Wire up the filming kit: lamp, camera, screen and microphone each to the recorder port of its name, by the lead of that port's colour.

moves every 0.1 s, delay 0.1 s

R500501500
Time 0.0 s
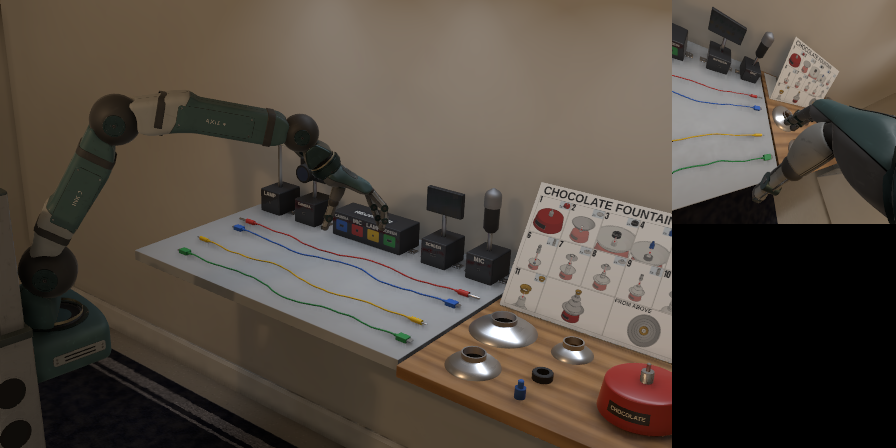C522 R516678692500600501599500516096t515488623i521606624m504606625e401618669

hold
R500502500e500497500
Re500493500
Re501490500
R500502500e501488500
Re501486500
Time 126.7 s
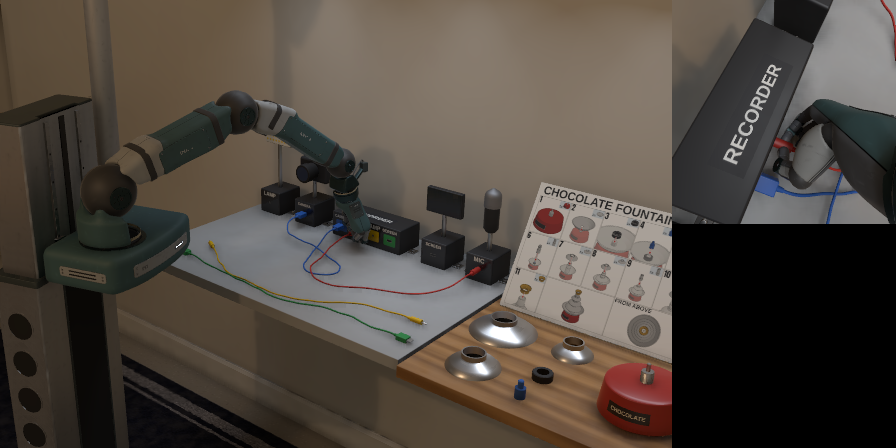C522 R518733811481576562554561442000t515536606i519557608m507545563e451634744

hold
Rt504521486i504479485
Rt504522485i505478484
Rt503518489i503482488
R499501498t501507497i501493497
Rt500499500i500501500
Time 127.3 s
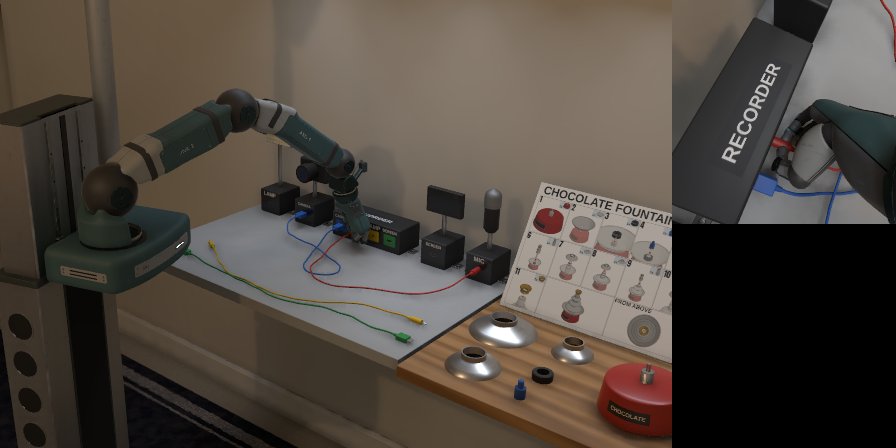C522 R518733810481576562554561442001t516535606i519557608m507545563e450633744

Rt500497500i500503500
Rt500495499i500505499
Rt500489501i499511499m500499505
Ri498509499m500499506
Rt500497500i498505500m500500507
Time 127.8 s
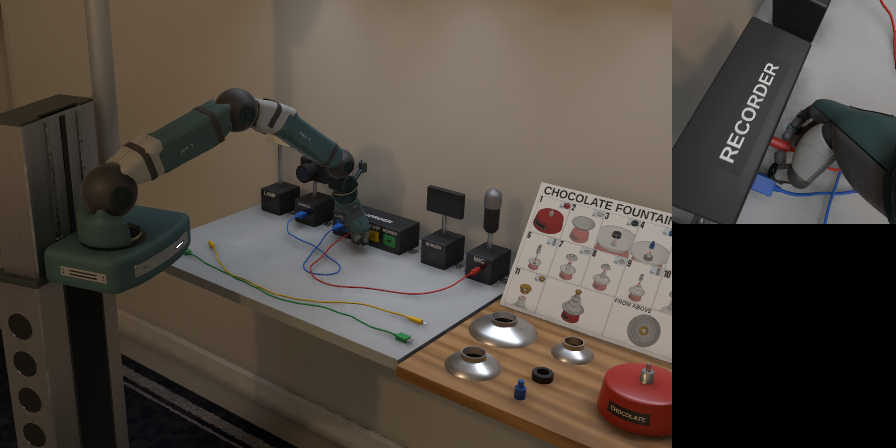C522 R518733810481576562554561442014t517526607i518566608m507544565e450632744

Ri500499500m500500508
R500500500t501508497i501493498m500500504
R500498499t501503500i500499500m500500503
R502492495500501500500t501508497i501493497m500500499
R503485492t500499501i500501501m500500501
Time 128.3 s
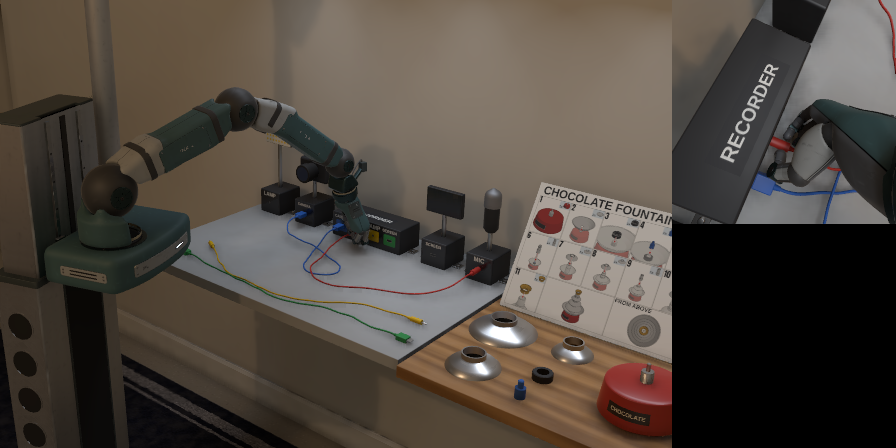C522 R518732810481576562554561442011t517529606i518565607m507544573e450632743

R503479489500501500500t500503499i501495499m500500499
R499476489500500499500t500497502i499503502m500500501
R486479490501495497500t500498501
R473484492501490494500
R463491494502485493500
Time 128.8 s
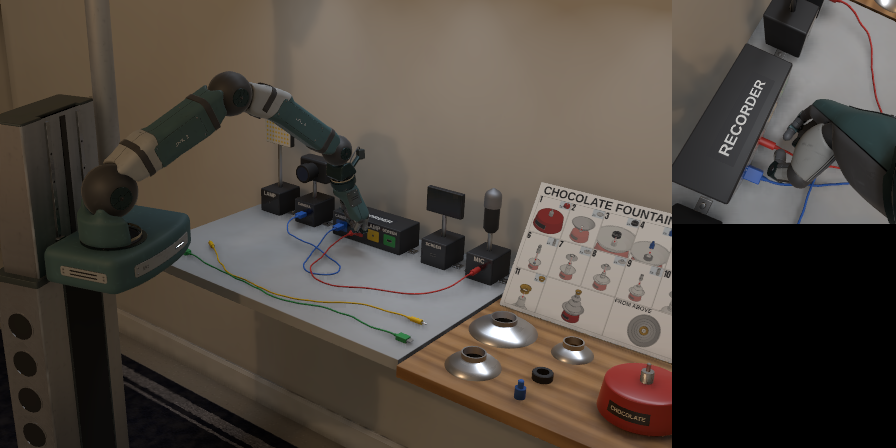C522 R515722805481576562558560444010t517529606i518565608m507544574e448622739

R459497496502483492500
R458501496501483491500
R458502496501483491500
R457503497501483491500
R458504498501483491500
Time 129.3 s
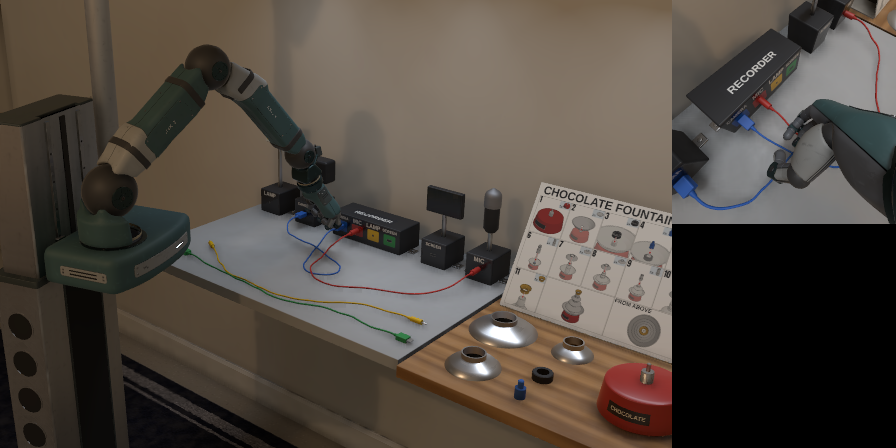C522 R494720802475578558580550466011t517529606i517565608m507544574e437607736

R459504498501483491500
R459505498501483491500
R459506498501483491500
R459506498501483491500
R460506498501484491500
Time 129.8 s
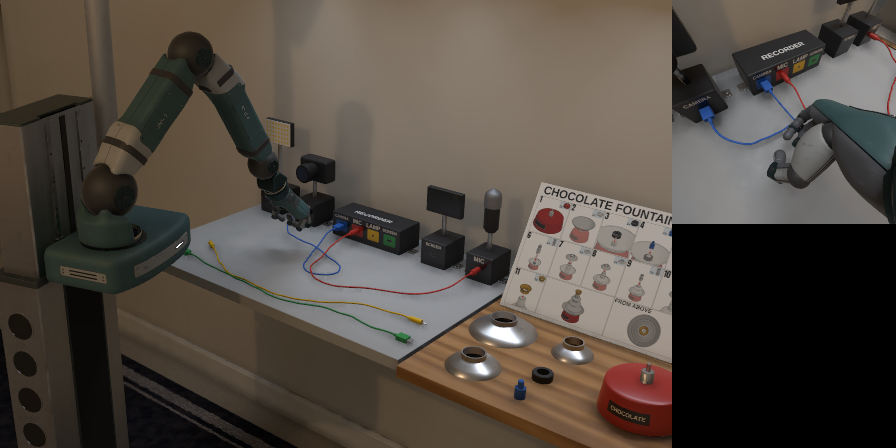C522 R474722800472581552593536494011t517529606i517565608m507544574e428600735

R459507498501484491500
R460507498501483490500
R460508498501483490500
R461509498502484490500
R461510498502484490500
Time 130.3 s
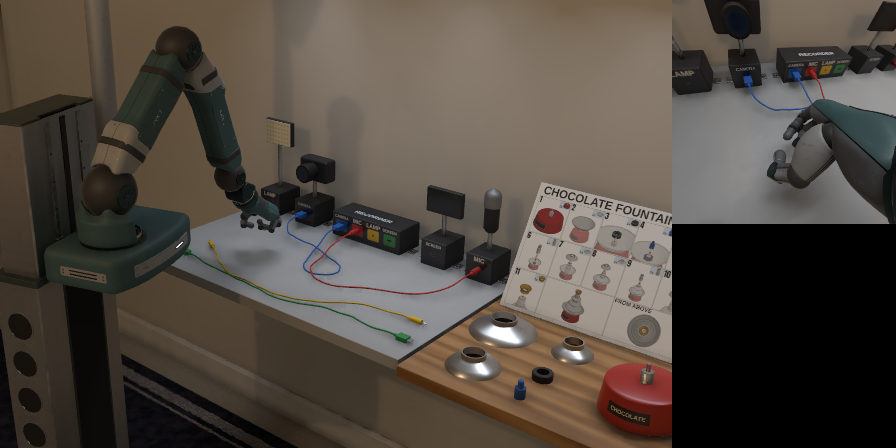C522 R454726798472585545596519522011t517529606i517565608m507544574e422597736

R461510498501484490500
R461511499501484490500
R463512499502484491500
R466512499502486492500
R474510499502489494500
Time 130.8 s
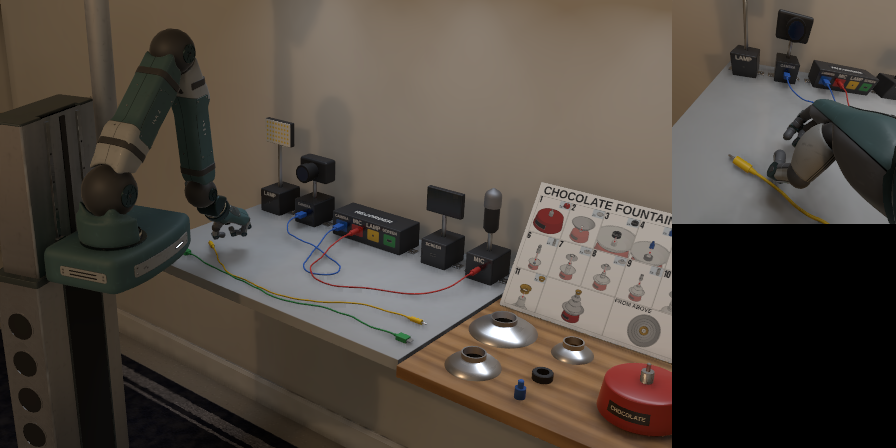C522 R436731796476588540587502549011t517529606i517565608m507544574e417600742

R482507499501493496500
R491504500501496498500
hold
R499502500
hold
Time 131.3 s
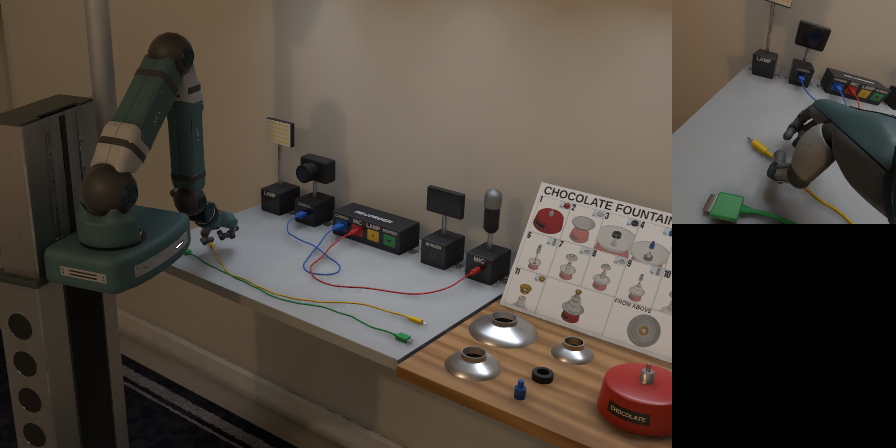C522 R430733795477589539582496556011t517529606i517565608m507544574e415602747

R498502501
R494505506500498500500
R490509510500497500500
R490513512500496500500
R492515511500497500500
R495515507
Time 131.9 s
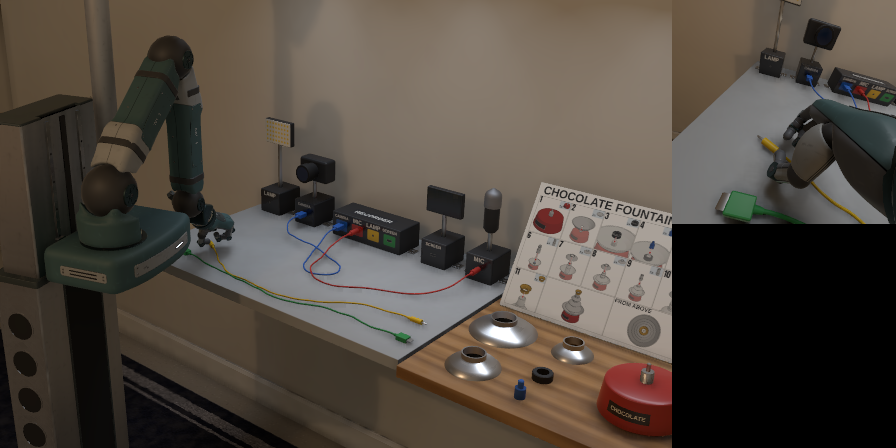C522 R426736799476589539580496559011t517529606i517565608m507544574e414605750

R498513504500499500500
R499508502
hold
hold
Rt500500502i500499500
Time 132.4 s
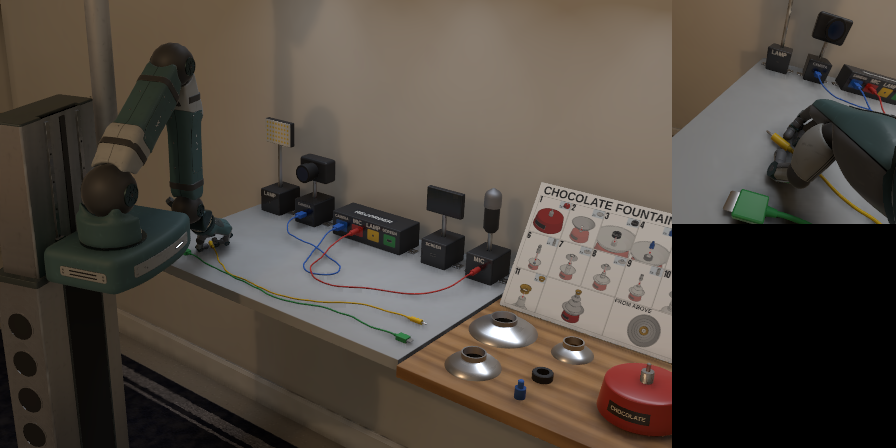C522 R425740801475589538579496561010t518529605i517565608m507544574e414609754

Rt500504501i501495500
hold
Ri501495500
Rt499502501i500495500
Rt499502501i500495500
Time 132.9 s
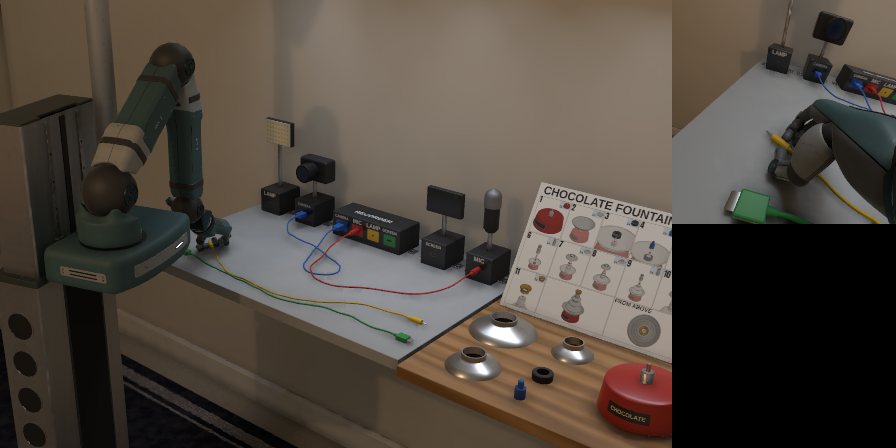C522 R425740801475589538579497561004t518533606i518560608m507544574e414609754

Rt499498501i500499500
Rt499501499i500498498m500500499
Rt500503498i501496497m500500497
Rt500505498i501495497
Ri501496498m500500497
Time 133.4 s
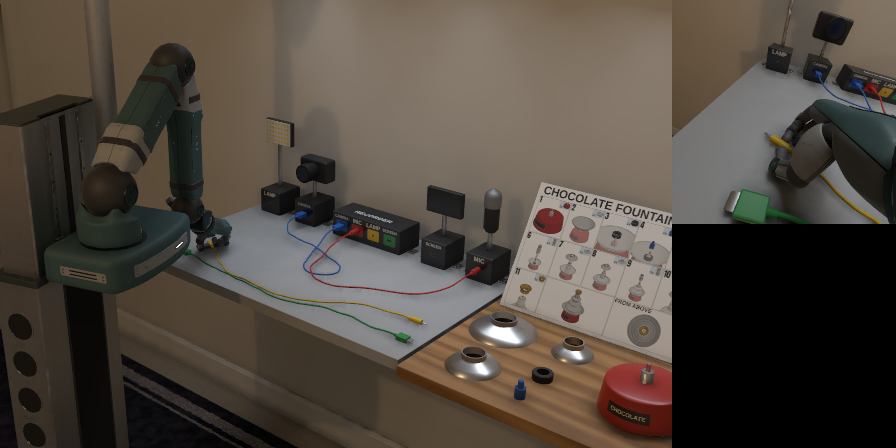C522 R425740801475589538579497561002t519534605i519557607m507544572e414610754

Rt500505499i501494498m500500497
Rm500500497
Rm500500497
hold
Rm500500497
R500497500t500509496i502490495m500500497
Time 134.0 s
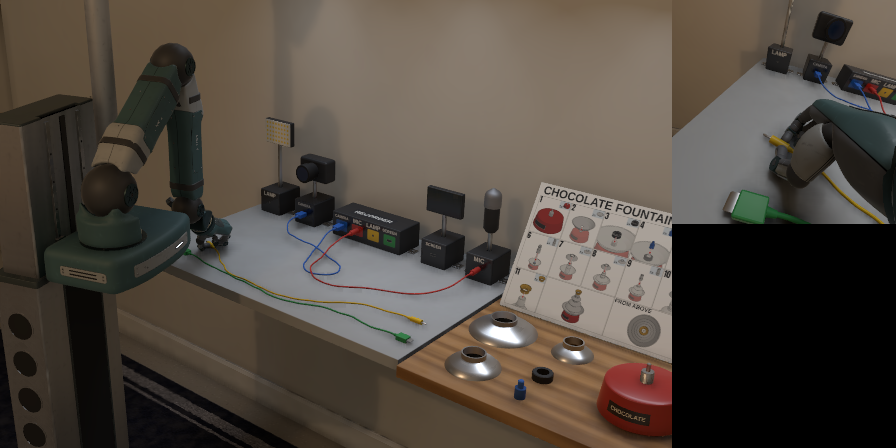C522 R425740801475589538579496561000t519535605i519557608m507544567e415610754

R500489500t501512494i503487493
R506479500500503502500t501510495i502489493m500501498
R516473500500507504500t501507497i502492496
R527475500499511506500t501506498i501494497
R535480500499514507500
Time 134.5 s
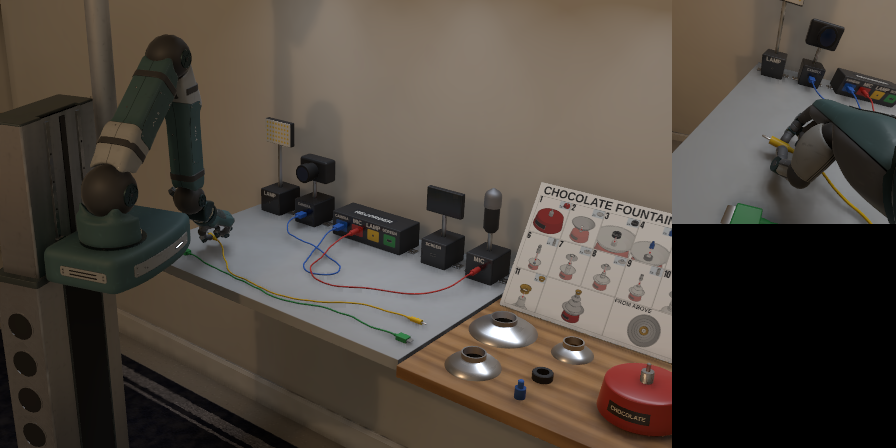C522 R428733801474588539582498557000t518535605i519556608m507545563e413603748

R541485500499516508500
R543488500500517508500
R544491499500517508500t501507497i501493496
R544493497500517508500
R545495496500517508500
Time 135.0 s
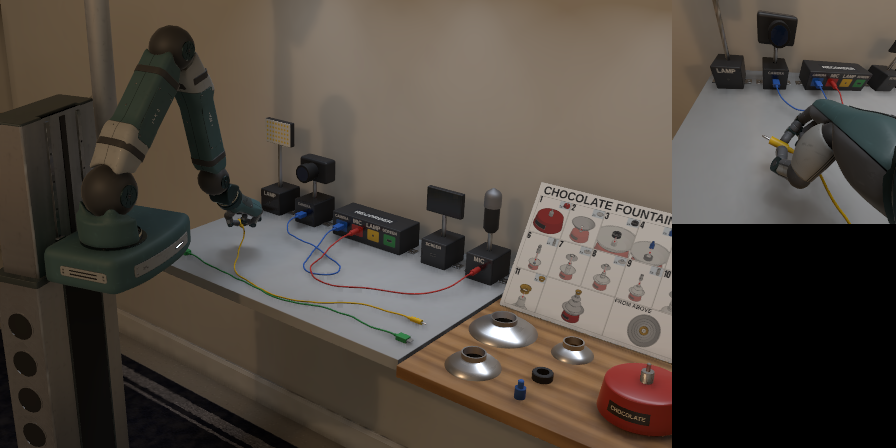C522 R447724802473585545594512533000t518535606i519556608m507545563e418597739

R546496496500517508500
R547497495500517507500
R547498494501517507500
R547500494501517507500t501506497
R547501493501517508500t502507497
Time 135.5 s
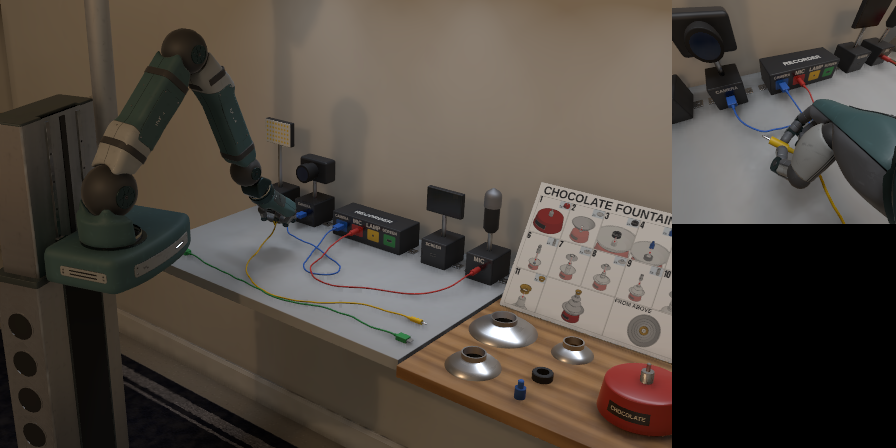C522 R470722801476581554597526505000t517535606i518556608m507545563e426599735

R548503492501517508500
R548504491501517507500t501506497
R548506490501517507500t501508497i501492496
R549507490501517507500t502509496i502491495
R550509489502517507500t502511495i502490494
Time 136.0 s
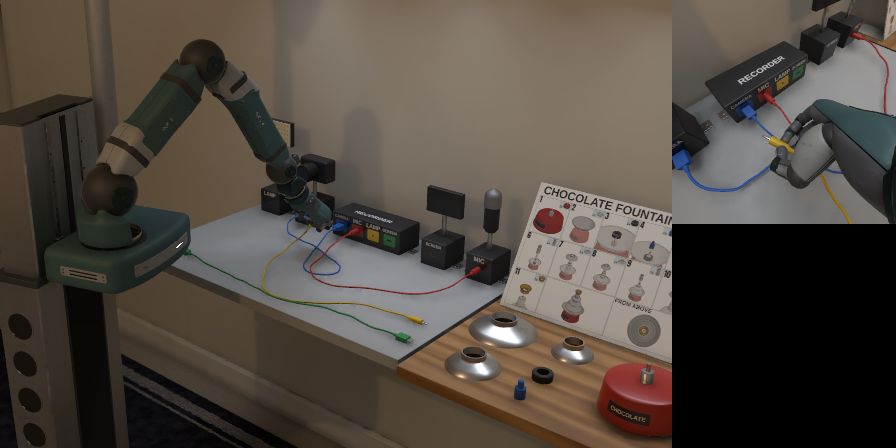C522 R494723798482577561589539477000t518535606i518556608m507545563e435605734

R549512488502517507500t502512494i503488492
R547516489502516506500t502513493i503487491
R544519492501514505500t502514493
R534519498501509504500
R522515505
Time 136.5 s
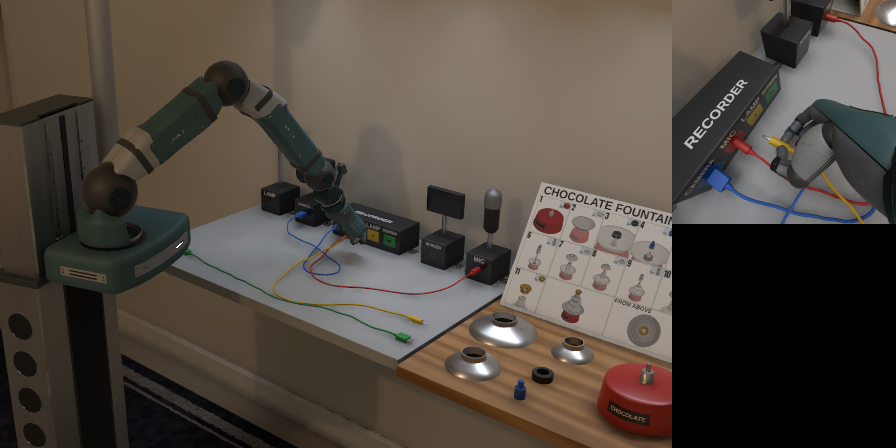C522 R518729794491574567574550455000t518535606i519556608m507545563e448617734

R511509506
R504504503t503512494i503488492
Rt502508496i502491495m500500499
Rt502506497i502493496
R500501500i501493496
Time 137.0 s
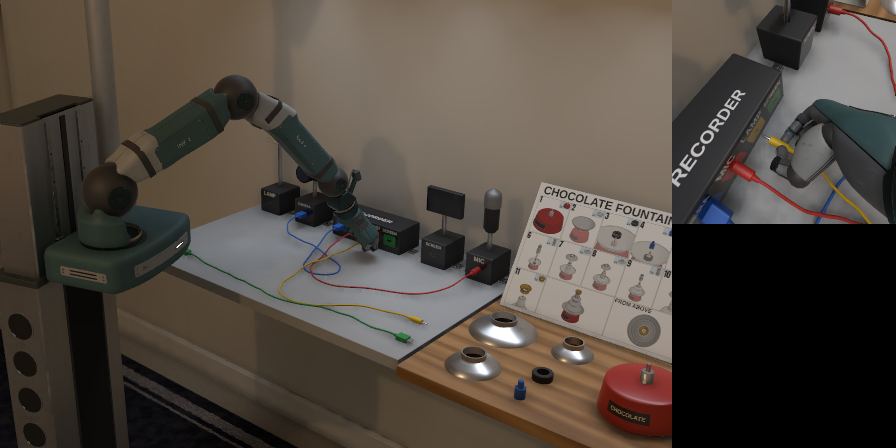C522 R524733797492573568572551453000t518535606i518556608m507545563e451623736

R501501500500501501500
R500501500499501503500
R500500499498502505500
R501500499497503506500
R501500500497503506500
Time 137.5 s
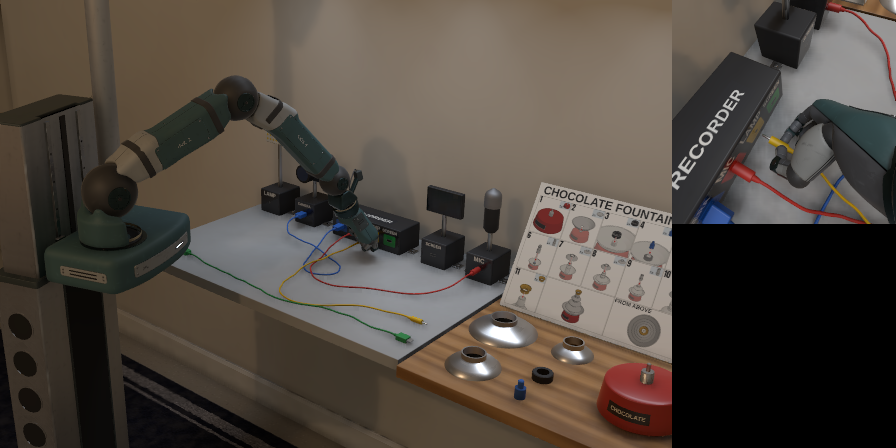C522 R524733796491574567569553451000t518535606i518556608m507545562e451624736

R500500500497502505500
R500500500498501503500
hold
R500501500
R500501500500500500500
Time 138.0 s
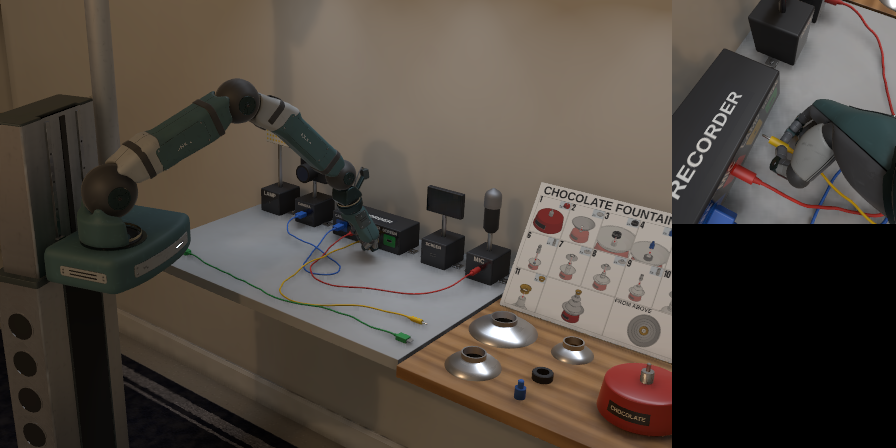C522 R524733796487575564563556447000t518535606i518556608m507545562e452625736

hold
R501501501500499499500
R502501503501498498500
R503501504501498497500
R504501505501498498500
R504501505
R504501505
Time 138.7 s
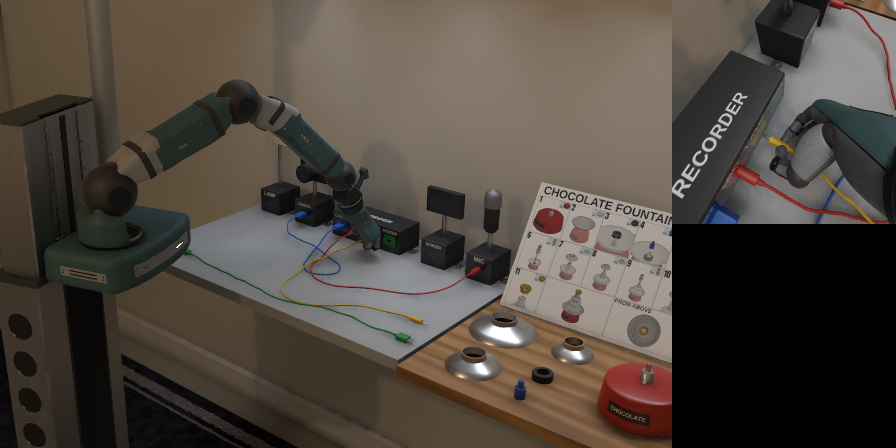C522 R525733798488575565566555449000t518535606i518556608m507545562e452626737

hold
hold
R501501501t502508497i502492495
R502501503t502513494i503487492m500500501
R504501504t503519489i504482487
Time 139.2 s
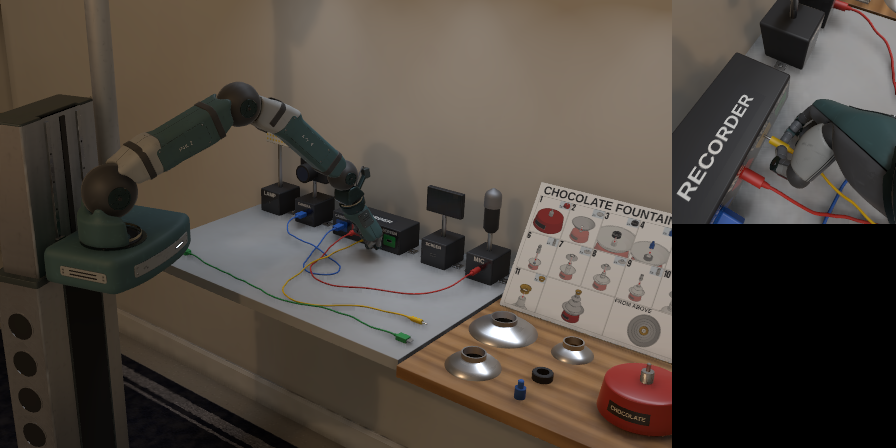C522 R526733799488575565566555449000t518535606i519556608m507545562e453627737

R505500505t504521487i505480485
R505500506t504523485i505478483
hold
R503499503
R503500503500499499500
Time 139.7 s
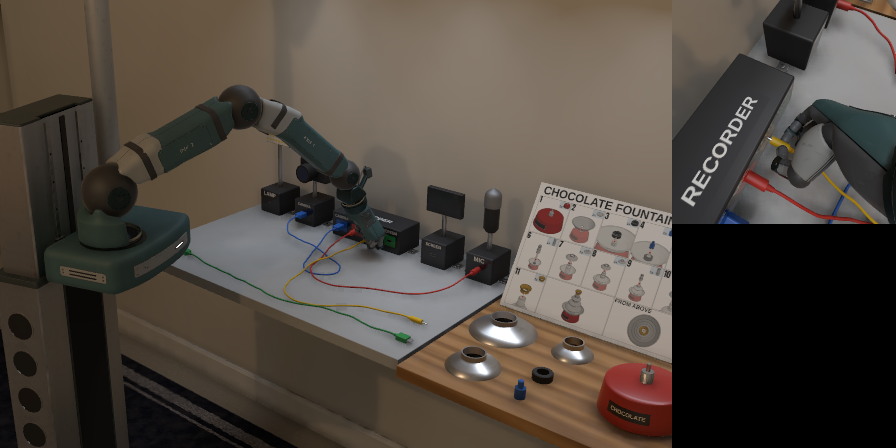C522 R527733800488575565566555449000t517536606i519556608m507545563e453629738

hold
hold
R504499505
R505499507
R506499509
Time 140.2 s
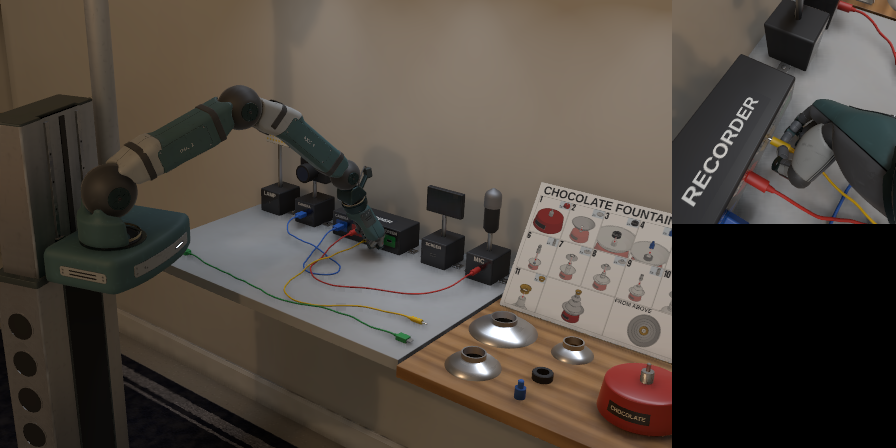C522 R528733800487575565567555449000t516536606i519556608m507545563e453629738

R507499510
hold
hold
hold
hold
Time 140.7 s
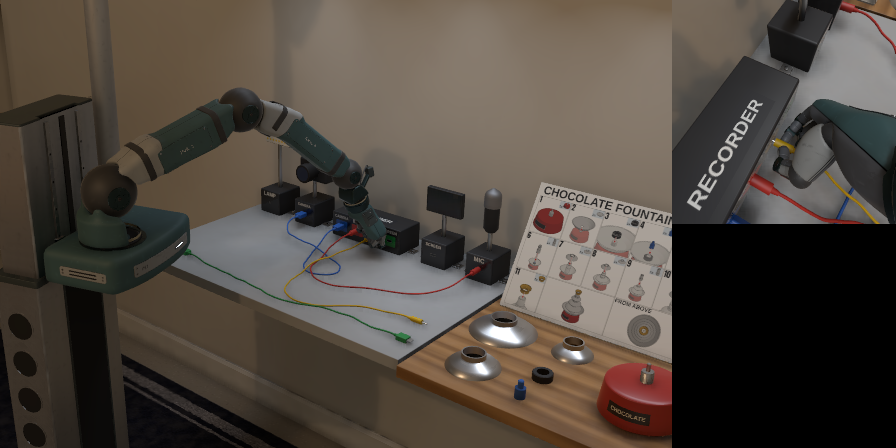C522 R529733802487575565566555449000t515536605i518556608m507545563e454631738

hold
hold
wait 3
R502499505
hold
R502499506
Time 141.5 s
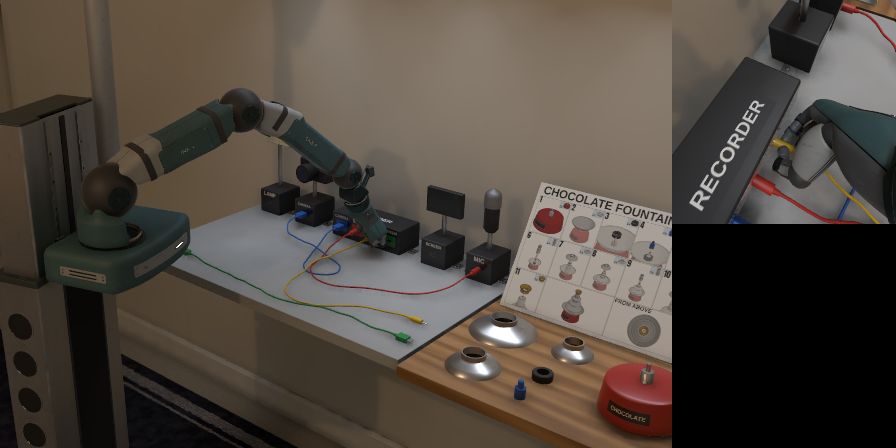C522 R529733802487575565566555449000t516536605i518556608m507545563e454631738

hold
hold
R503499506500499499500
R504499506
R501499503
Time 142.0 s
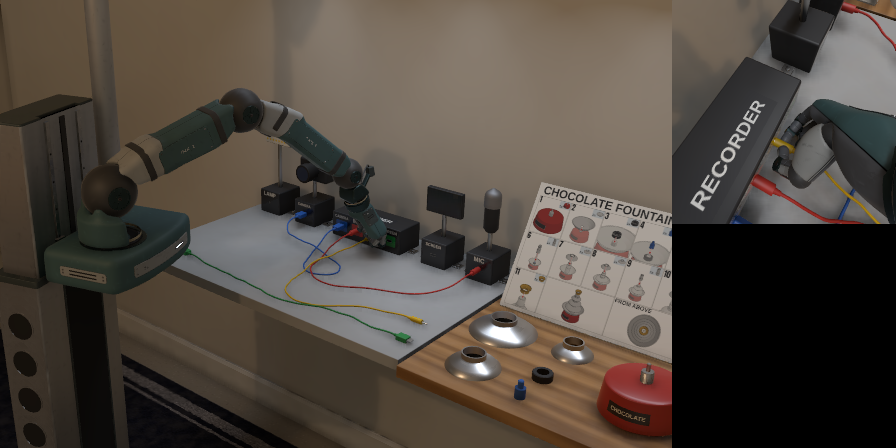C522 R529733802487575565566555449000t516536605i518556608m507545563e454631738

R498499500
R497499499
hold
hold
Rt503522484i506477481
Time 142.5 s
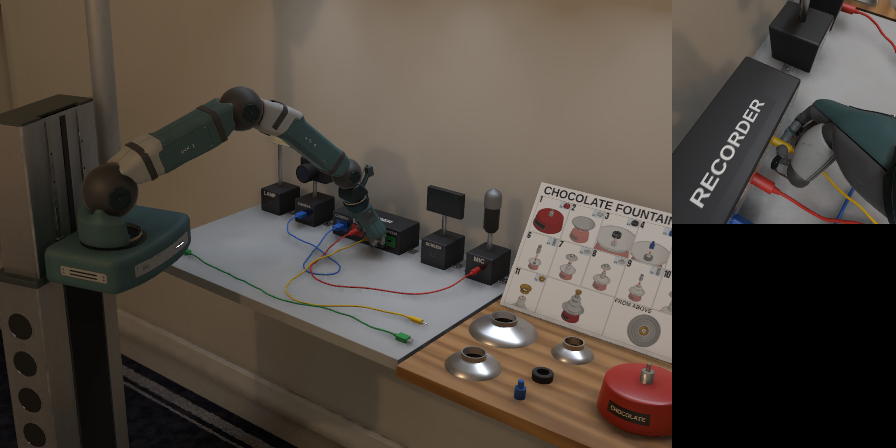C522 R528733802487575565567555450000t518537606i519557609m507545563e453630738

Rt502517489i504481487
Rt501506497i502493496
Rt500499500i500501500
R499500500t500497500i499503500
Rt500494501i499504499
Rt500488501i499510498m500499505
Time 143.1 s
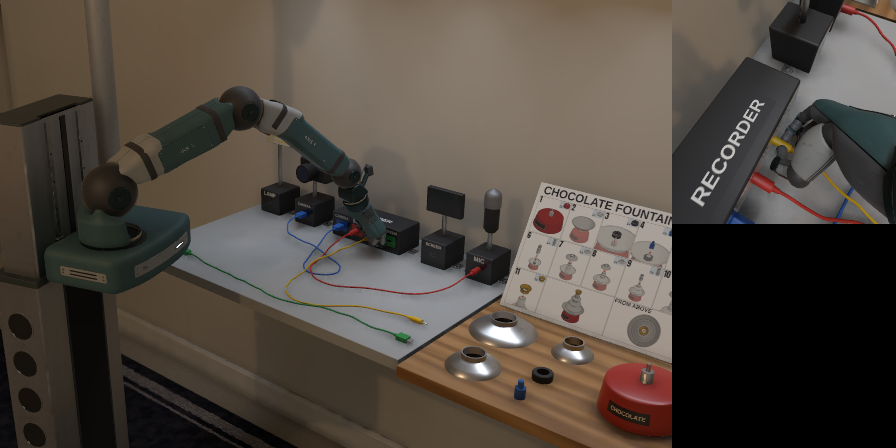C522 R528732802487575565567555450003t518535606i518560609m507545563e453630738

Rt500493500i499510498m500498507
Ri499505499m500499507
Ri500499500m499500507
R500500499t500505499i501493499m499501503
R500499498t499502500i500498500m500500503
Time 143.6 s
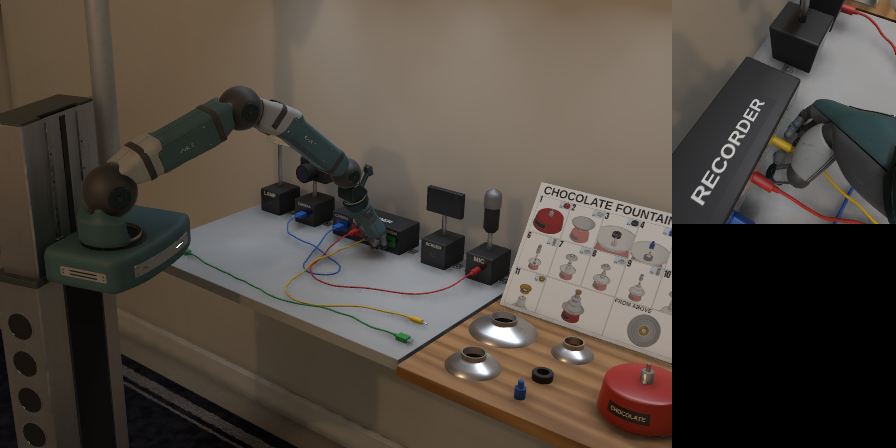C522 R528732802487575565567554450013t518527606i517567607m506543573e453630738

R501492495500501500500t500506498i501495498m500500499
R502485492500502500500t500499501i500501501m500500501
R503478488
R504476485500500499500
R508479477498495497500
